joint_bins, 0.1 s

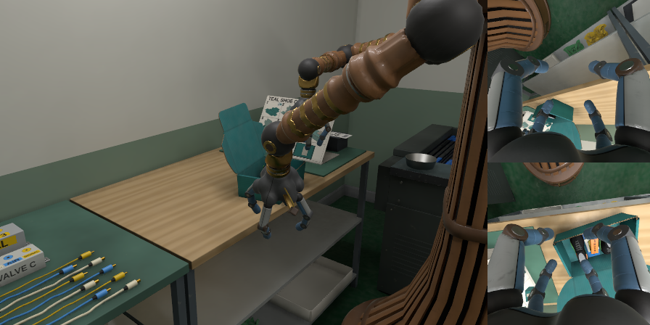R joints 38 77 -100 125 74 -89 64, 504 -64 194, 0 0 -100, 92 40 0, 84, tips 0 -52 179, 52 0 179, 0 52 179, -51 0 179. L joints 96 98 -127 122 101 -40 -84, 422 468 129, 13 -37 -92, 11 93 -36, 109, tips 0 64 179, 64 0 179, 0 -64 179, -65 0 179. Torso joints 461. Base. Camera 74 1417 642, 41 -85 -33, -90 -43 -1

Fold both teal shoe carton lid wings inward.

128 128 128 128 128 128 128 110 128 128 128 128 128 128 128 128 128 128 128 128 128 128 128 128 128 128 129 143 128 128 128 128 128 128 128 128 128 128 128 128 128 126 132 126
